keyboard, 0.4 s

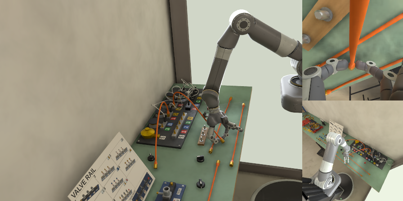R 271 1006 1389, 16 97 -17, 85 -5 52, 14, tips 0 -22 158, 30 124 157, 0 16 160, -30 125 157. Base. Camera 1019, -6 46 89, 99 12 0

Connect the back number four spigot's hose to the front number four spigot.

> x14 thumb 0 2 -2 index 0 -5 4 middle 0 -4 -3 ring 0 -6 5
